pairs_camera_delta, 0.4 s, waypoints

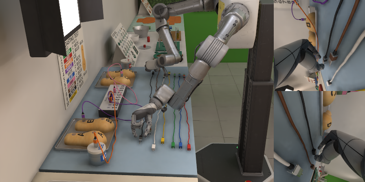R 107 -138 2183, 16 19 97, -99 -2 16, 13, tips 15 30 134, 16 71 135, 7 47 80, -11 44 71. L 15 195 1452, -6 86 -50, 99 0 -12, 12, tips 15 -30 134, 16 -71 136, 7 -47 80, -11 -44 71. Base. Camera 801, -5 -91 -41

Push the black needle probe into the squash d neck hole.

R: position x=+0 y=+14 z=+6 rotation rx=+0.6 ry=+0.0 rz=+0.1 grip=-1 thumb thumb_x=+0 thumb_y=+0 thumb_z=+0 index index_x=+0 index_y=+1 index_z=+0 middle middle_x=+0 middle_y=+0 middle_z=+0 ring ring_x=+0 ring_y=+0 ring_z=-1 | L: position x=+1 y=+15 z=+6 rotation rx=+0.0 ry=+0.1 rz=+0.1 grip=+1 thumb thumb_x=+0 thumb_y=+0 thumb_z=-1 index index_x=-1 index_y=+0 index_z=+0 middle middle_x=+0 middle_y=+0 middle_z=+0 ring ring_x=+0 ring_y=+0 ring_z=+0 | base forward=+0 left=-1 turn_left=+0.0
